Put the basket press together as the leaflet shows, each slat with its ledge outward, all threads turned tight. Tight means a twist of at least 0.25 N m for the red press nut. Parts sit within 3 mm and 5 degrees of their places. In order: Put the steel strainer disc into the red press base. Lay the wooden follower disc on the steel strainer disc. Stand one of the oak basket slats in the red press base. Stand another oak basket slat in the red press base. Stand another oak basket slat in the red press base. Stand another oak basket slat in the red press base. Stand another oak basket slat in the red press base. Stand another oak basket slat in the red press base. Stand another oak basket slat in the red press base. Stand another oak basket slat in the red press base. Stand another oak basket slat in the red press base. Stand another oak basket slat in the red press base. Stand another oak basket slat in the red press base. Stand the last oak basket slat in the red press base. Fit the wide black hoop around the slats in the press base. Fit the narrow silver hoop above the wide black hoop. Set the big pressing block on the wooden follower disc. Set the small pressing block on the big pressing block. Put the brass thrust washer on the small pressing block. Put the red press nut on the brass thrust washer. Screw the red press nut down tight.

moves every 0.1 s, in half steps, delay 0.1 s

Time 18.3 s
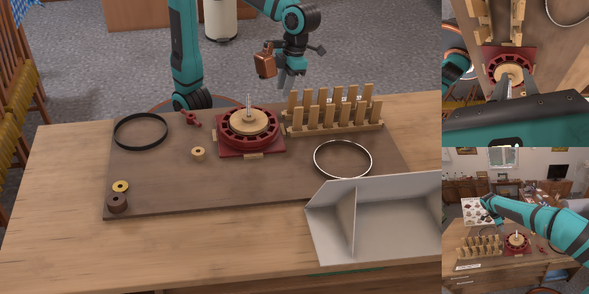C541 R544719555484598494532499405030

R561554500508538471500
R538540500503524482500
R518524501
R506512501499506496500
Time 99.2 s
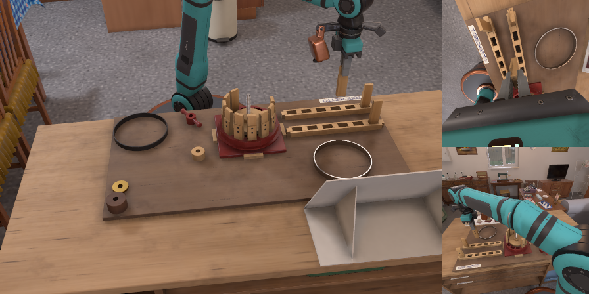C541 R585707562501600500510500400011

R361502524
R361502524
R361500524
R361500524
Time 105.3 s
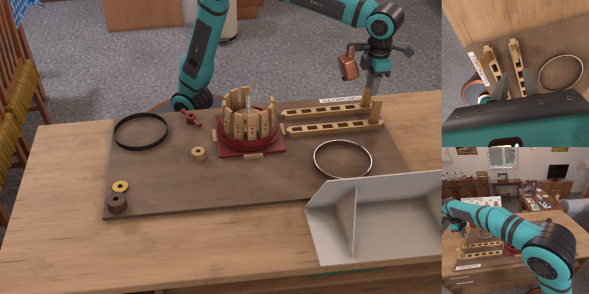C541 R612725561499600500509500400030

R517518499
hold
hold
hold
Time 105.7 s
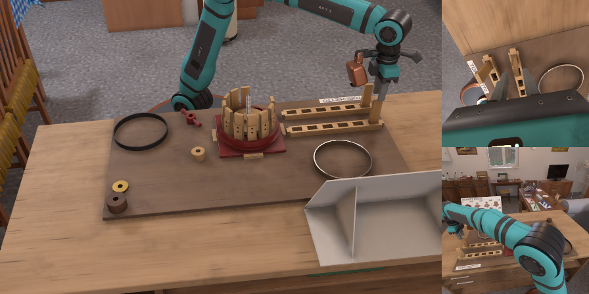C541 R617729560499600500510500400030

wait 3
R497496502
hold
hold
R496520501
R497542500
R497552500
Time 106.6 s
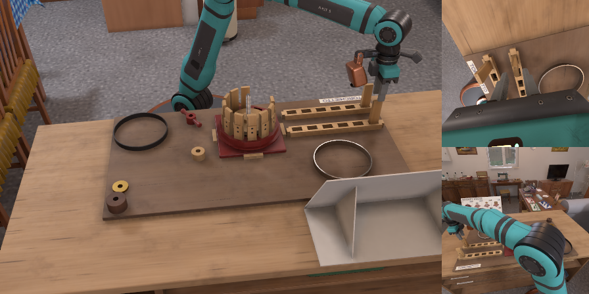C541 R617730560500600500510500400030

R498546501
R497528502
R497514502
R498504501
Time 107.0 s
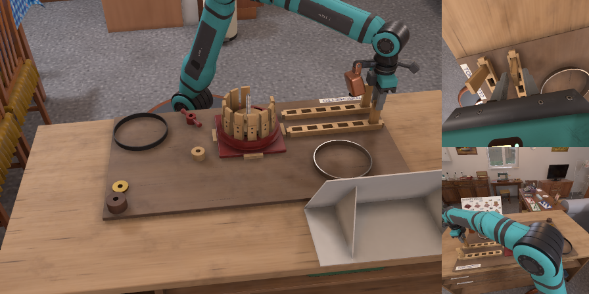C541 R617738560500600500510500400030

hold
R498498501500500500470
hold
hold
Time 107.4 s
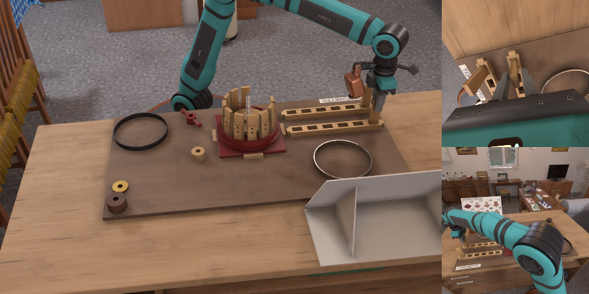C541 R617739560500600500510500400016

hold
R498494501
R498482501
R498464501
R497436502
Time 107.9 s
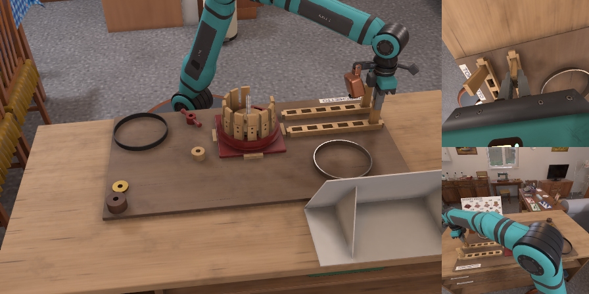C541 R617738560500600500510500400011

R495410504
R488390504500502500500
R477382506500504500500
R452392507500508500500
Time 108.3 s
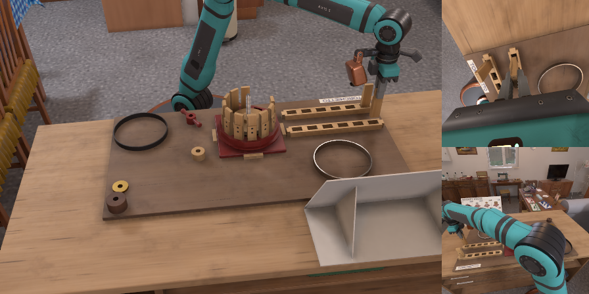C541 R616726560500600500509500400011

R426410510499512498500
R402440514499516498500
R383470517500518500500
R373494517500520500500
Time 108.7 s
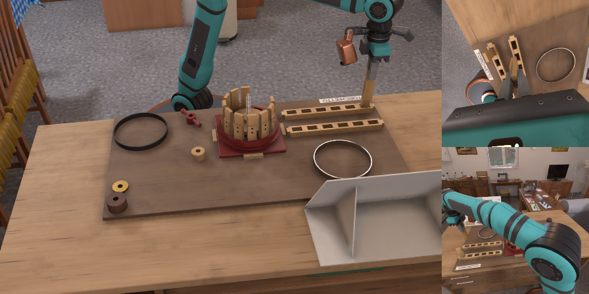C541 R608711561500600500504500400011

R368508518501520502500
R367514519500520500500
R367516519500522500500
R367518519498522501500
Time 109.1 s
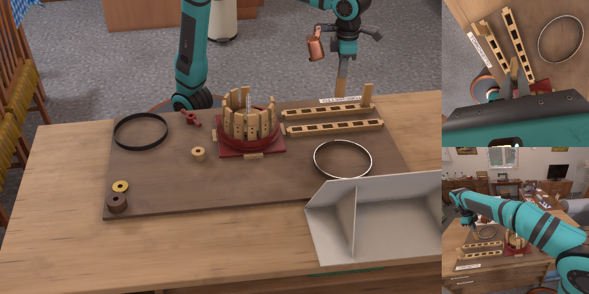C541 R584711564500600500491500400011

R367516519500522503500
R367518519500520503500
R367516519501520502500
R367518519500520500500
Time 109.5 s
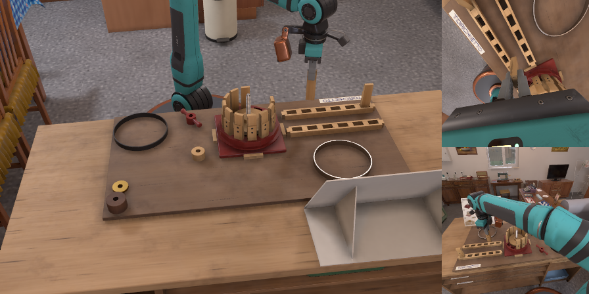C541 R562714568500600500479500402011

R368518518500522500500
R373522517498522501500
R379524515498520501500
R396528514500516503500
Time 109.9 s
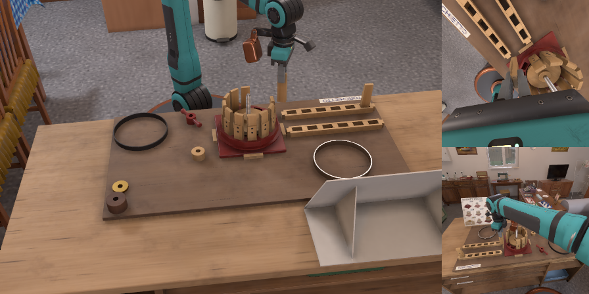C541 R540718571501600500467500406011

R418530512500512503500
R448528508500508503500
R471522505
R487512503500502500500
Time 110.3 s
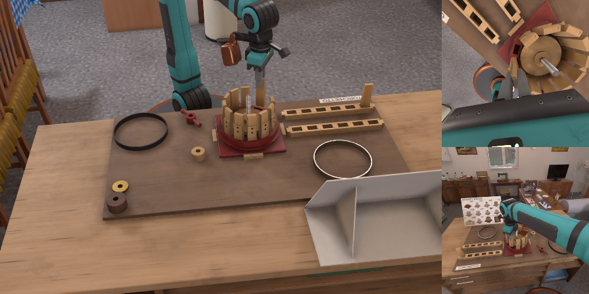C541 R525723573500600500459500409011

hold
hold
hold
hold
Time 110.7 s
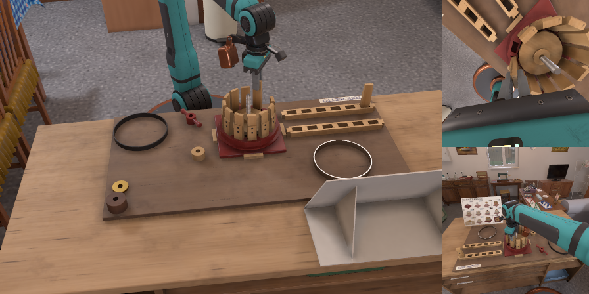C541 R523725573500600500458500409011

hold
hold
R500498503
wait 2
R500508503
R498516504
R498526504
R498528504
R498530501
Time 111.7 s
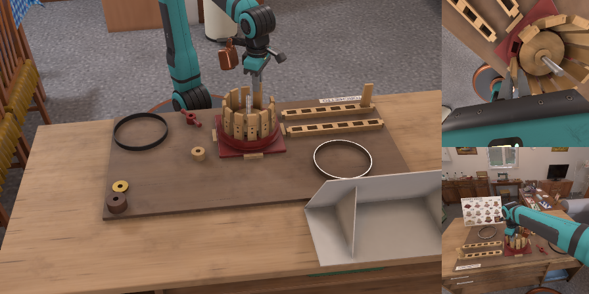C541 R523727573500600500458500409011

R498526501
R498518501
hold
hold
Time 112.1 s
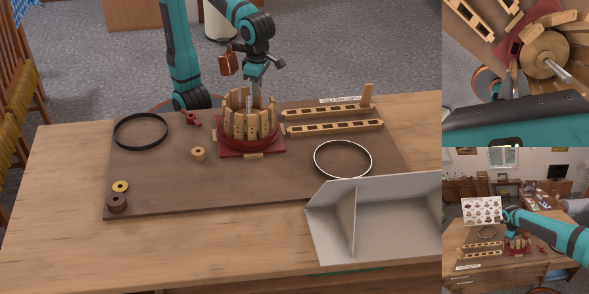C541 R523732573500600500458500409011

R500502503500500500513
hold
hold
R500498500
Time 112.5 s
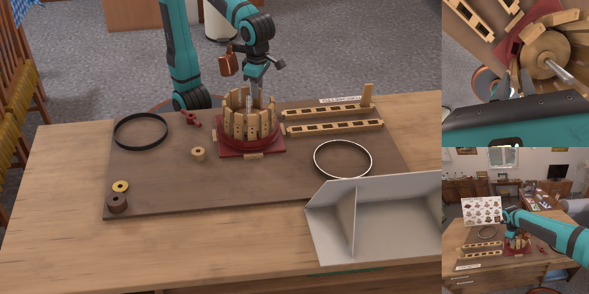C541 R523733573500600500458500409024

R500494500
R500482500
R498464501
R500432503
R500406503500498500500
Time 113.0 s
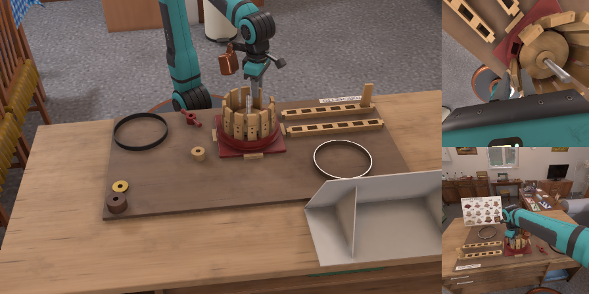C541 R523730573500600500458500409024

R508382504500490500500
R517376505500480500506
R533390507500460500500
R549416507500442500500
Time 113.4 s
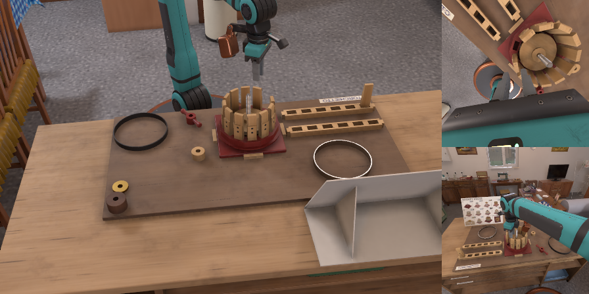C541 R524713573500600500463500407028

R564452510500426500500
R573484511500418500500
R576506511500412500500
R577514510500410500500
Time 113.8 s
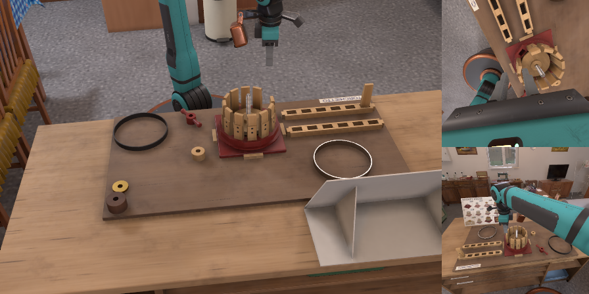C541 R532702574500600500494500400030

R577518510500410500500
R578520512500410500500
R577520513502410499500
R577520513502410499500
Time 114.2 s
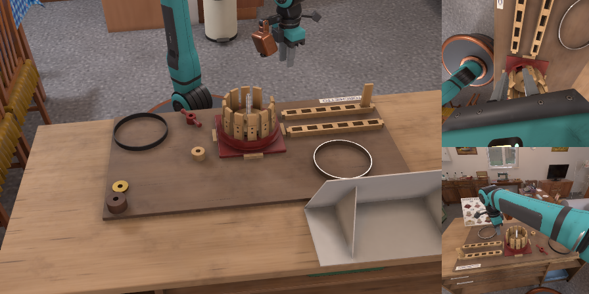C541 R547705575499600500551500414030

R576518511500410497500
R577518510499410498500
R576518511499412498500
R576520511500412500500
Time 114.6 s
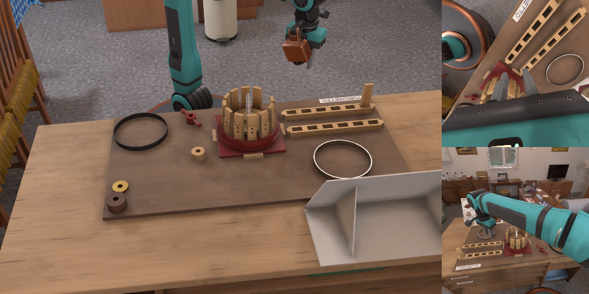C541 R561709577499600500588501453030

R576520511502410499500
R576520511502410499500
R576518511500410497500
R576518511500412497500
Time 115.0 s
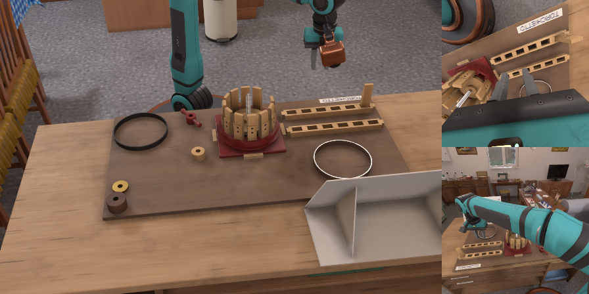C541 R574713578499600500600501504030

R576518511500410497500
R577520510500410500500
R576520511500410500500
R577518510500412500500
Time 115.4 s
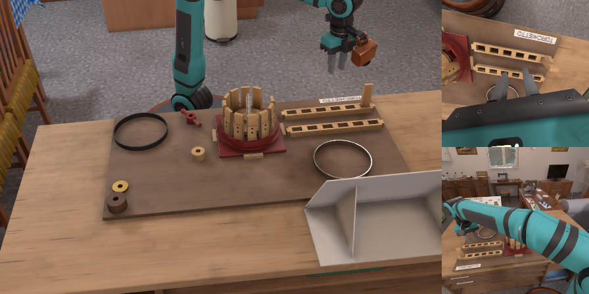C541 R587717580500600500584500554030

R576518511502412499500
R576518511502410499500
R576522511502412499500
R573526511499416498500
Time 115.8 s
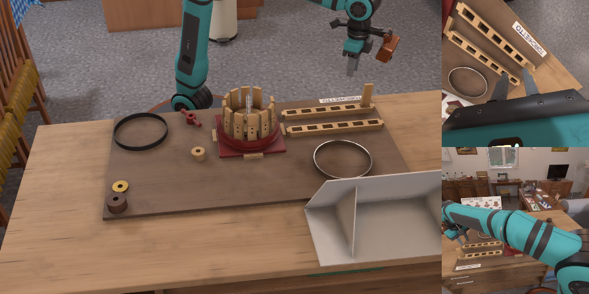C541 R600720581499600500545500589030

R562532510499428498500
R550534509500440500500
R532530505502458499500
R518524503502476499500
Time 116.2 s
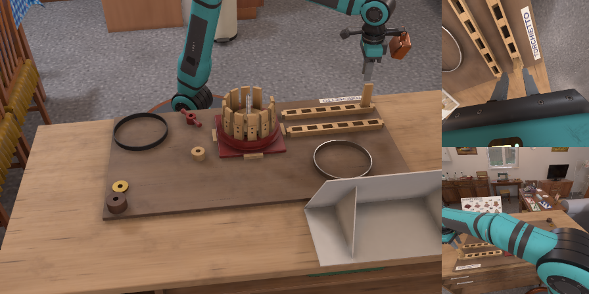C541 R612726583500600499502501600030

hold
R502504503500496500500
hold
R498498501
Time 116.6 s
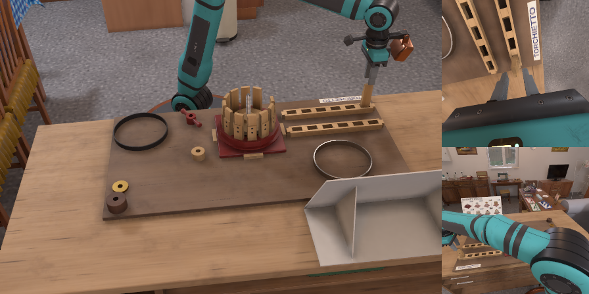C541 R614729583500600500491500600030

hold
hold
hold
R498520501
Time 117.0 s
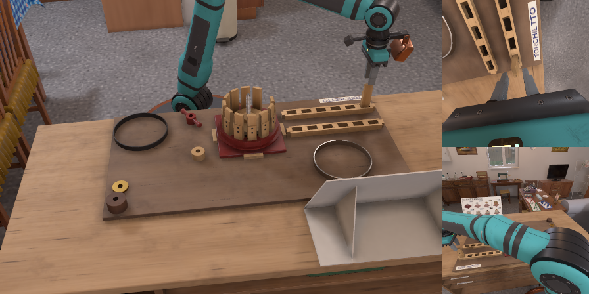C541 R614729583500600500491500600030

R500542500
R500554500
R498546501
R497528502
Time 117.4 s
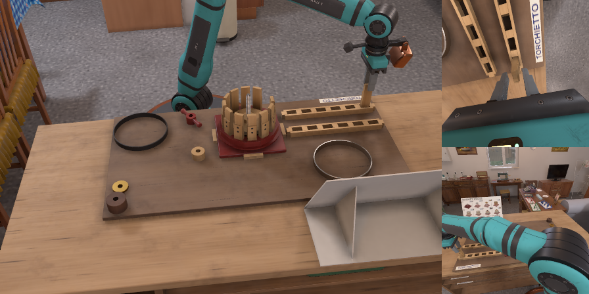C541 R615736582499600500491500600030

R497514502
hold
hold
hold
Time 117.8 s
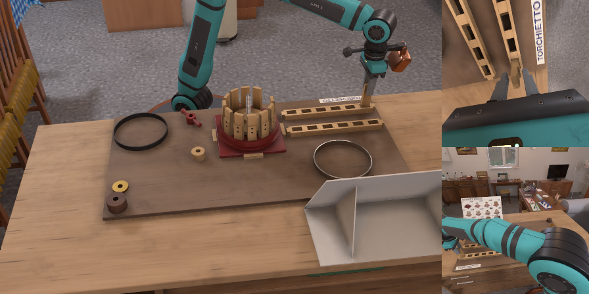C541 R615739582500600500491500600030

R500496503499500498470
hold
hold
R498498501500500500500
R498488501
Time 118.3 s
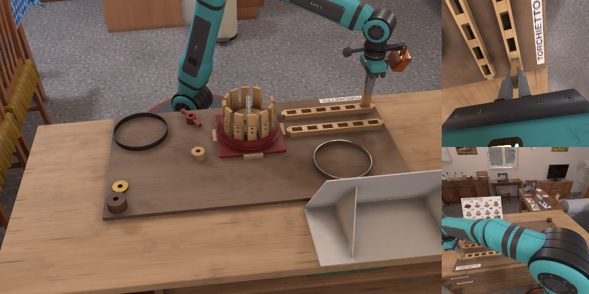C541 R615739583500600500491500600011

R498474501
R497448502
R497420502
R491396502500502500500
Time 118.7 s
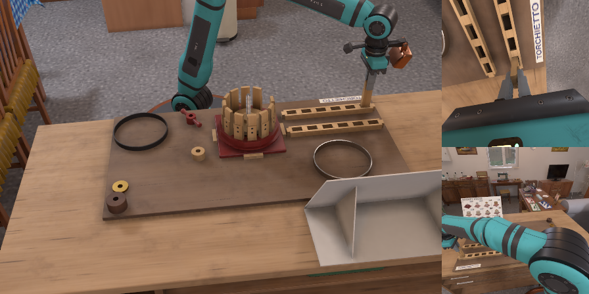C541 R615734583500600500491500600011

R480380501500506500500
R458384502500514500500
R430402502500524500500
R404432502500532500500
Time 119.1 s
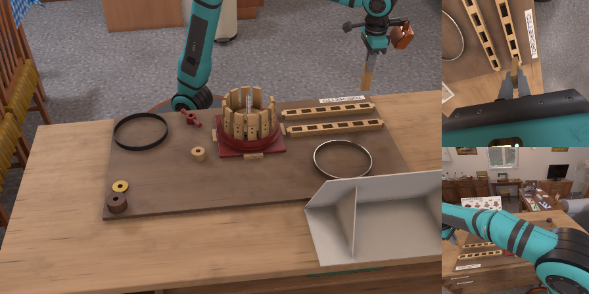C541 R611715583500600500496500600011

R383464501500538500500
R370490501500544500500
R365506497500546500500
R364514493498546501500
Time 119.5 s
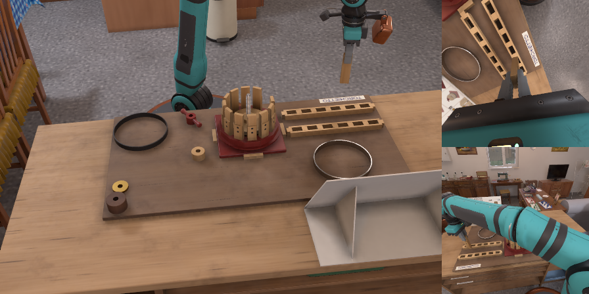C541 R591710583501600500519500598011

R365518487498546501500
R366520479500546503500
R368520472500548500500
R370520465500548500500
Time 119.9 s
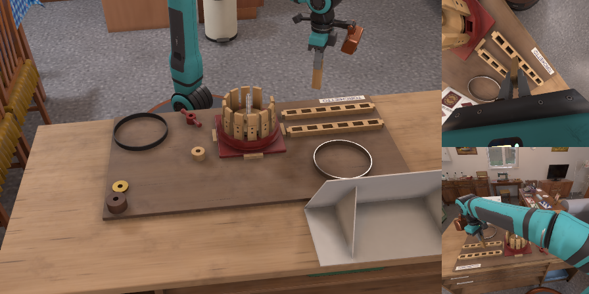C541 R569713580500600500545500589011

R369520461498548501500
R373522456498546501500
R376524453498544501500
R391530456498540501500
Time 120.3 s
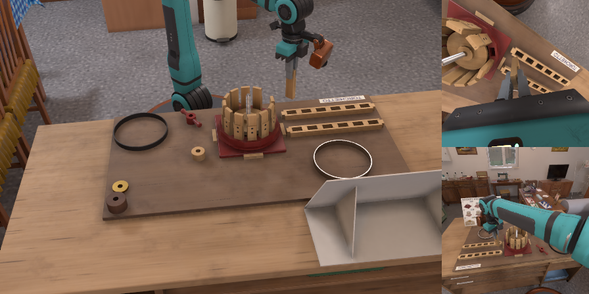C541 R547717573501600500568499573011

R407532464498532501500
R433532474500524503500
R459526484500514503500
R480518491498508501500
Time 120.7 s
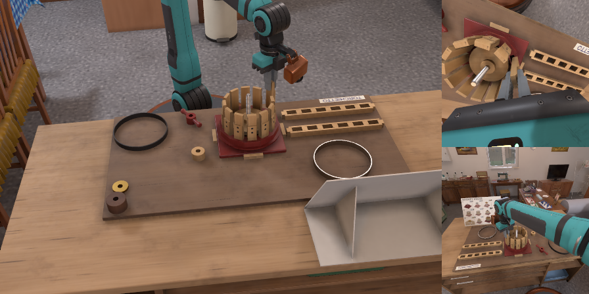C541 R533722568501600500580499561011

R490508497
hold
hold
hold
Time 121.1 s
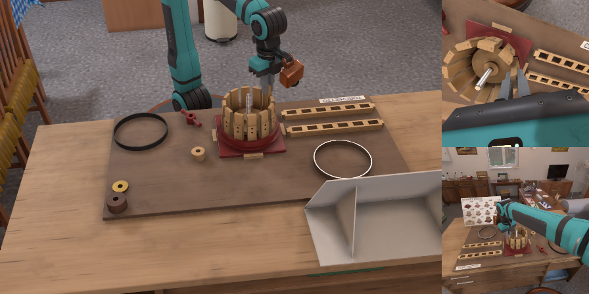C541 R531725567500600500582500558011

R500506503
R500516503
R498524501
R500528500
R500528500
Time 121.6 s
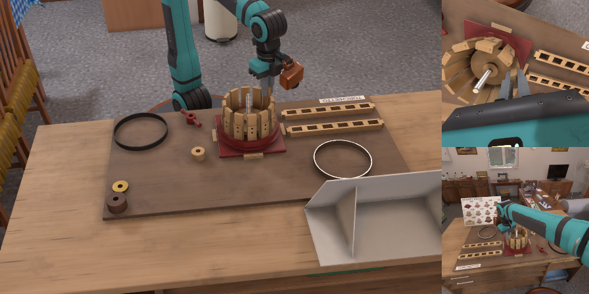C541 R531727567500600500582500558011

R498526501500498500500
R498516501
hold
hold
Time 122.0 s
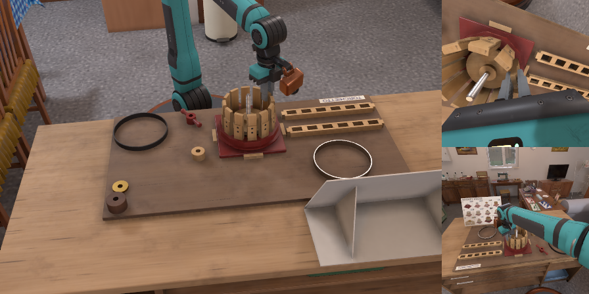C541 R531732567500600500581500558011

R500500503500500500513
hold
hold
hold
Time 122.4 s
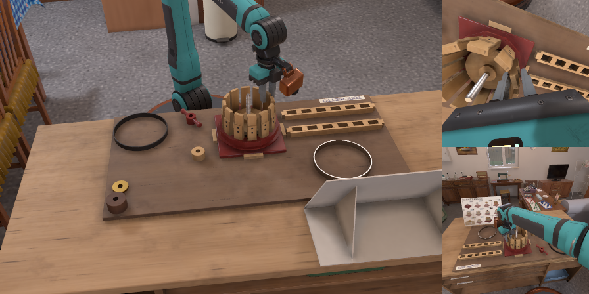C541 R531732567500600500581500558024

R498494501
R498482501
R498466501
R498436501
R497412502
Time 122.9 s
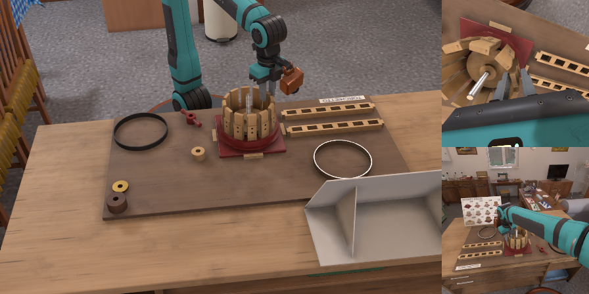C541 R531730567500600500581500558024

R486392501500504500500
R473388501500508500503
R449406497500514500500
R424438494500520500500
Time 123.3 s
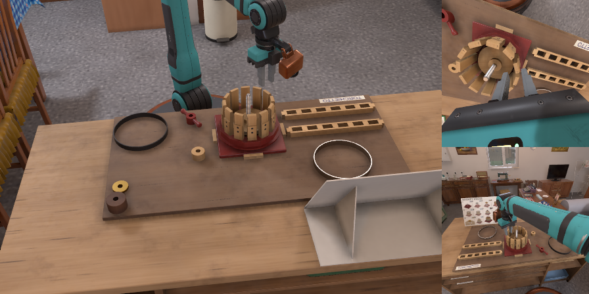C541 R529714566500600500582500557027

R400482490500526500500
R386516488500530500500
R380542488500532503500
R380556488500534503500
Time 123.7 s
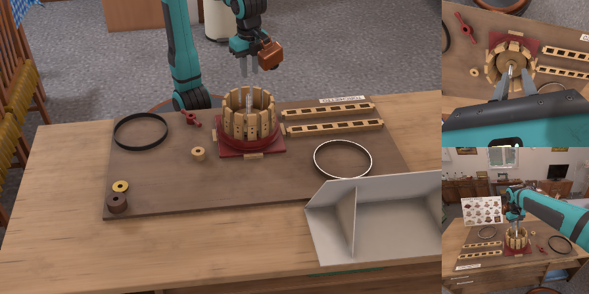C541 R514708565501600500589499545027

R380562488500534503500
R379564489498534501500
R380564488498532501500
R380562488498532501500
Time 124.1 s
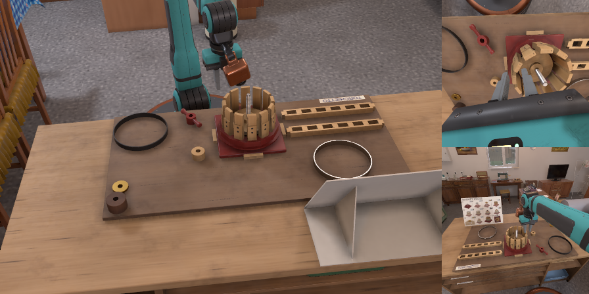C541 R494718563501600500596499527027

R380562488498532501500
R380564488500532503500
R382566489500532503500
R383568488500532503500
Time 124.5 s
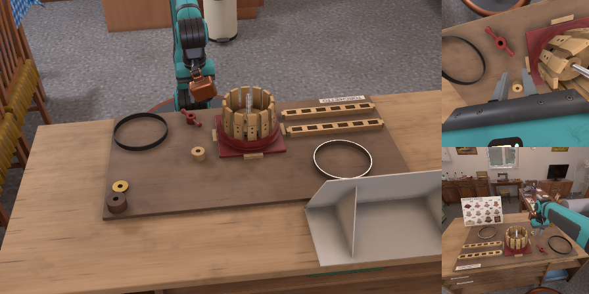C541 R474729561501600500600499508027

R390572490500530503500
R400576490498528501500
R421574494498522501500
R443570496500516503500
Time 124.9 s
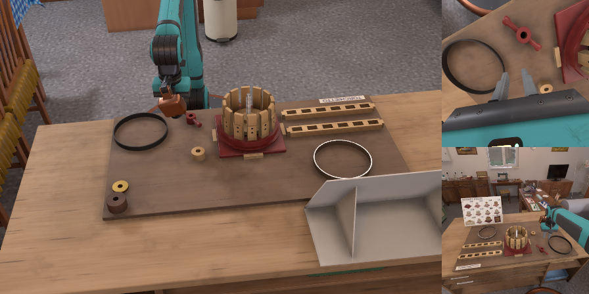C541 R456741559501600500599499490027

R466554499
R482538499500504503500
R493518501
hold
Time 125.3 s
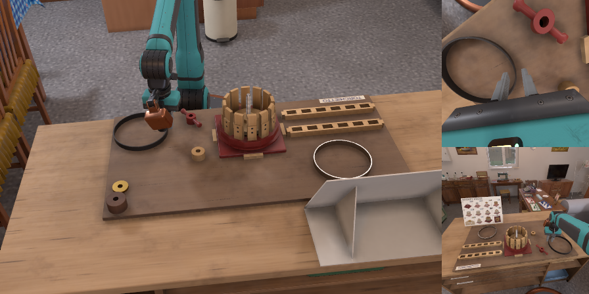C541 R448751558500600500599500483027

hold
hold
R501510502
R501522502
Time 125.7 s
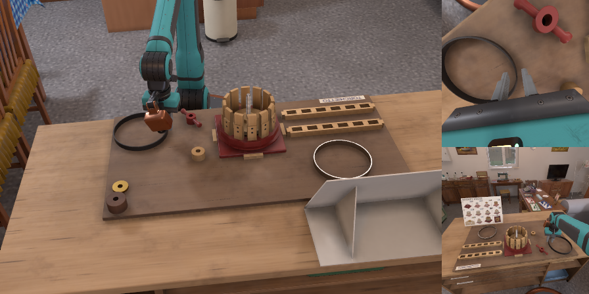C541 R448752558500600500598500483027

R501526502
R501522502
R501514502
R500508503500500500473
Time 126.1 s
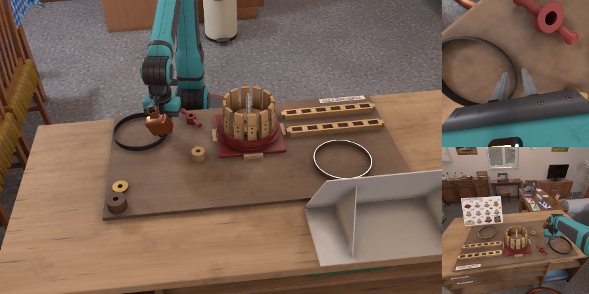C541 R448756558500600500598500483027

hold
hold
hold
R500496500
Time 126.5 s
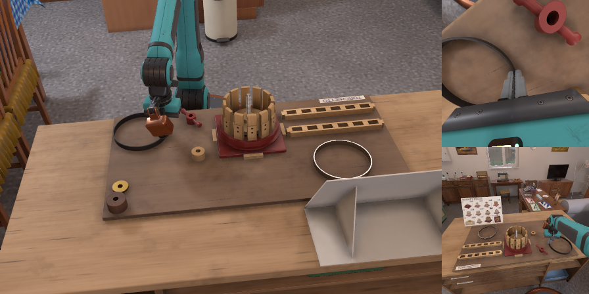C541 R448757558500600500598500483003

R500484500
R501468502
R504438502500502500500
R510412500500508500500
R522390493498518501500
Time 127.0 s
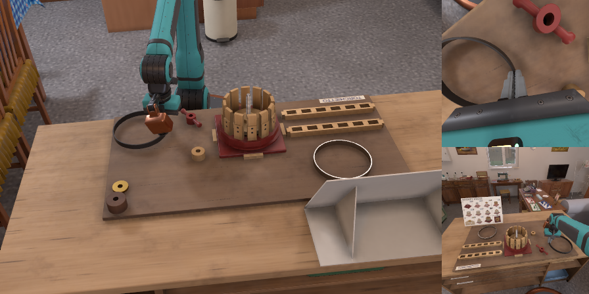C541 R448753558500600500598500482003

R538384487500530503500
R559394478501544502500
R577408472501558502500
R593424466501570502500
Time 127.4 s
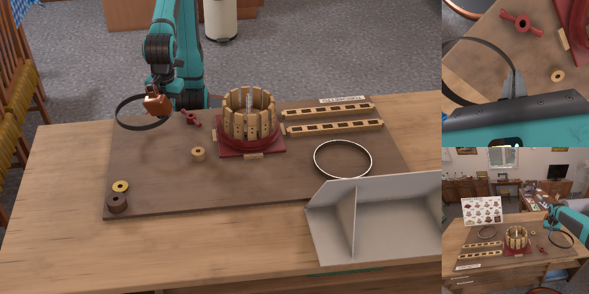C541 R454735556500600500594500467003

R604436463501578502500
R608446462501582502500
R610450461503582500500
R611452460502584499500
